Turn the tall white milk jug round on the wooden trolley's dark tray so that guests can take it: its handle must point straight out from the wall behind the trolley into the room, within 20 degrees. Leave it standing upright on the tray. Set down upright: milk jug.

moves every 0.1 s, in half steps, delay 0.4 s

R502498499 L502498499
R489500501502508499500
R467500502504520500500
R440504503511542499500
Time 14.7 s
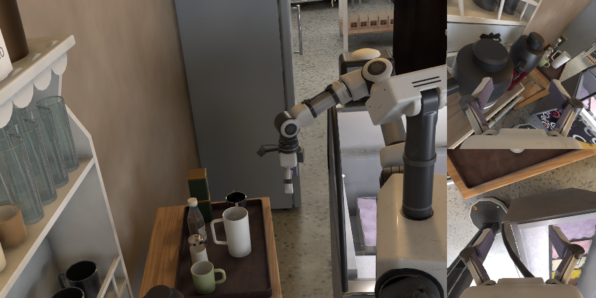C527 R528734630500600500525500597096e602652638 L450733458458537583572457555096e507653374

R415510502514564497500
R406518503517578498500
R407520504520584499500
R416520504521586500500
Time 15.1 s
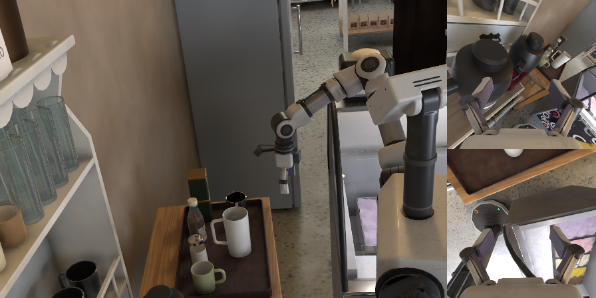C527 R526734631501600501531499595096e596647635 L450732459458537583572457555096e507653375

R421522506522588504500
R425524504524586507500
R426528506525586509500
R426530506526584511500
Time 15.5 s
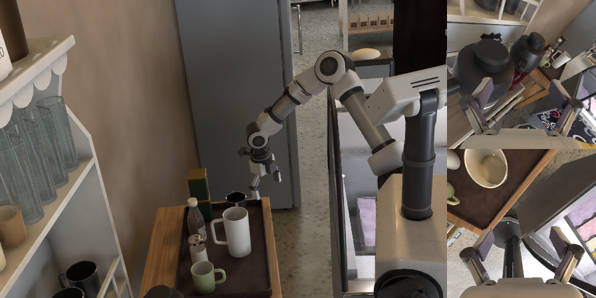C527 R506738632508599512577486563096e566634618 L449733458458537583572457555096e507653375

R425536508528584514500
R432540509528576514500
R443542512526568515500 L504498500
R462540514522552511500
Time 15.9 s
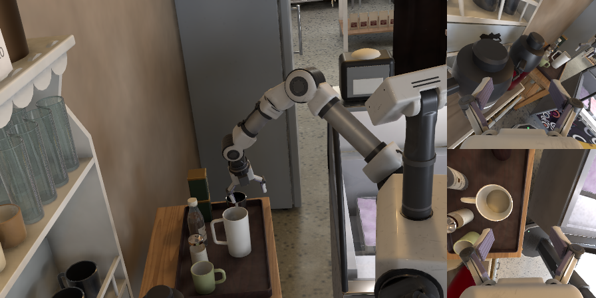C527 R492743633514597521597482514096e542638605 L450732458458537583572457555096e507653374

R479536511516536509500
R492524506510522506500
R497510504
hold
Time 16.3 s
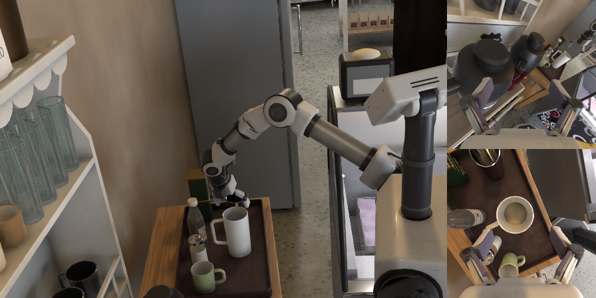C527 R477752635521593530590494456096e526651597 L449733458458537583572457555096e507653374

hold
hold
hold
hold
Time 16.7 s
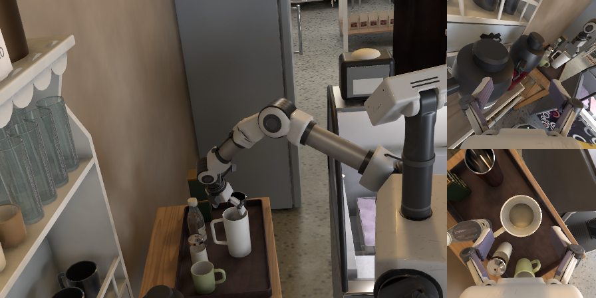C527 R474756636522592533583500444096e521657596 L450733458458537583572457555096e508654374

R505498502
hold
R505496502
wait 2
R504502500
R505512504
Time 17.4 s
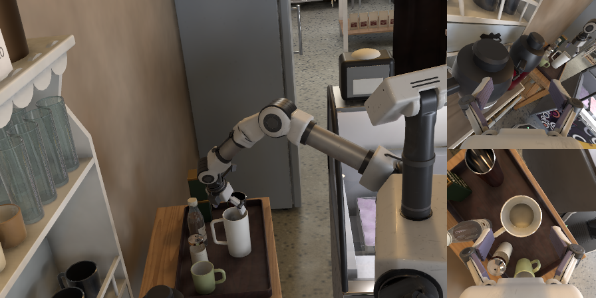C527 R475756636522592533583500444096e522657596 L450733458458537583572457555096e508654374

R507524510
R510536515
R514544517
R514548517
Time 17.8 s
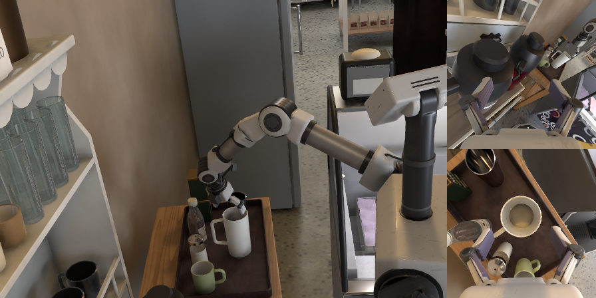C527 R475756636522592533583500444096e522657596 L450733458458537583572457555096e508654374

R514546517
R513540516
R512534514
R509526509
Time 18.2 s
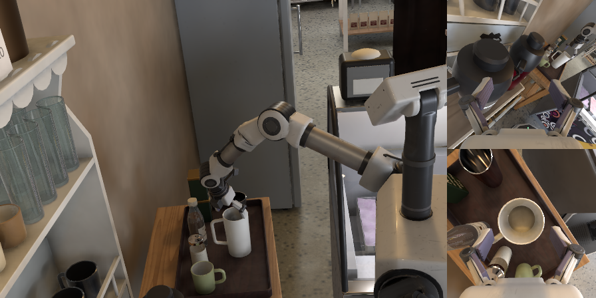C527 R476762638522592533583500444096e521661598 L450733458458537583572457555096e508654374

R508518507
R506508503
hold
hold
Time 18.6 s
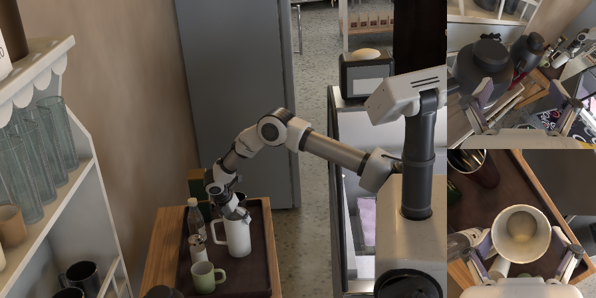C527 R478771641522592533583500444096e520667601 L450733458458537583572457555096e508654374

R502498499502500499475
hold
R503500501500500500500
R503498501
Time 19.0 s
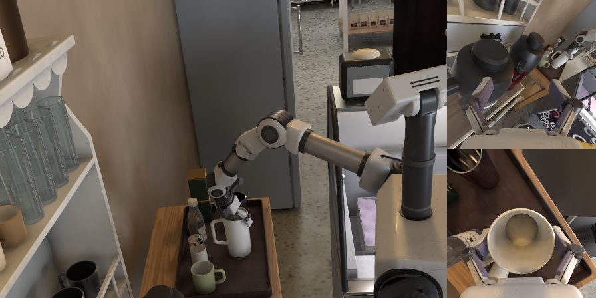C527 R479773642522592533583500444096e520669602 L450733458458537583572457555096e508654374

hold
hold
hold
hold
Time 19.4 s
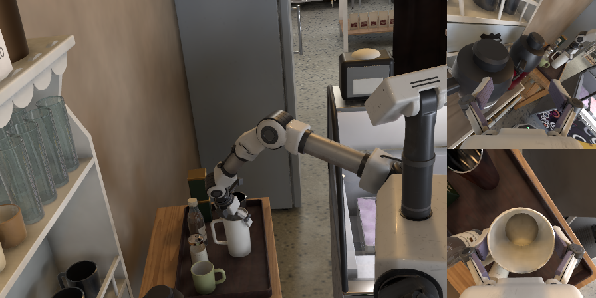C527 R479773642522592533583500444096e520669602 L450733458458537583572457555096e508654374

hold
hold
R504492500500498500500
R503484501500496500500
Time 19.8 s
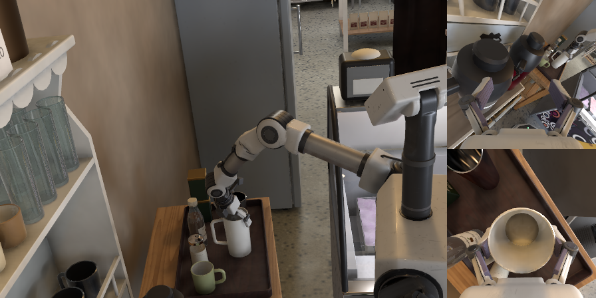C527 R479773642522592533583500444087e520669602 L450733458458537583572457555096e508654374

R503478501500488500500
R502476499500478500500
R503480496500468500500
R501482497500464500500
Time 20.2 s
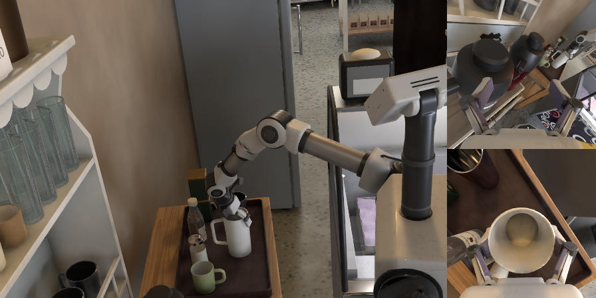C527 R479773642522592533584500445087e520668602 L449733458458537583572457555096e508654374

R501488497500460500500
R500490500498458501500
R502494499498460501500
R502494499500460500500
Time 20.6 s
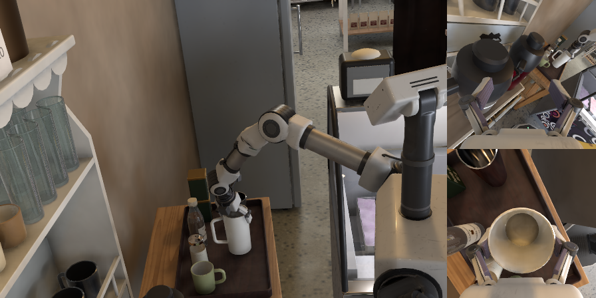C527 R479770642517592537592500460087e521664602 L450733458458537583572457555096e508654374

R504494498500460500500
R503492496500458500500
R501492497500458500500
R504494498500458500500
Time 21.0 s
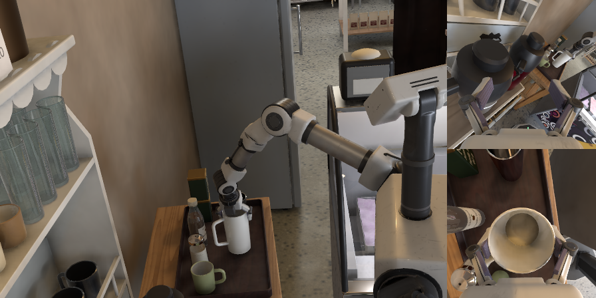C527 R478770643507592539599500484087e524660603 L449733458458537583572457555096e508654374

R504494498498460501500
R504494498498460501500
R504494498500460500500
R503494496500458500500
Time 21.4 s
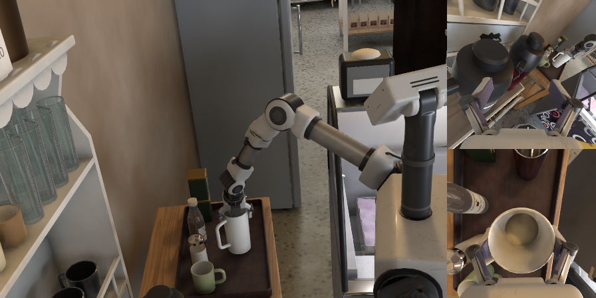C527 R478770643495592540599500513087e527657605 L450733458458537583572457555096e508654374

R503494496500458500500
R504494495500458500500
R505494497500460500500
R504494498500460500500
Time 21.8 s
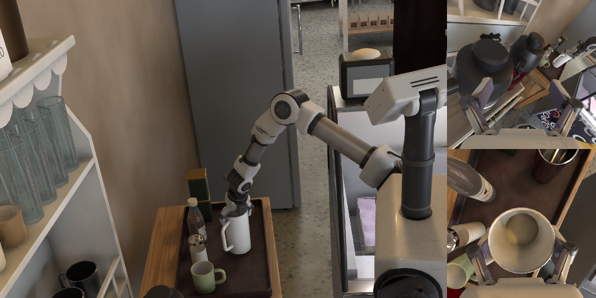C527 R478770643483592536590500544087e532656609 L450733458458537583572457555096e508654374

R504494498500460500500
R504494495500458500500
R504494495500458500500
R504494495501460502500
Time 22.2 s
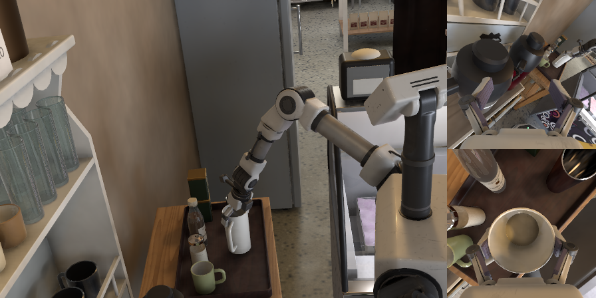C527 R477770642473592529573500568087e536655614 L450733458458537583572457555096e508654374

R504494495501460502500
R504494495500458500500
R504494495500458500500
R504494495500458500500
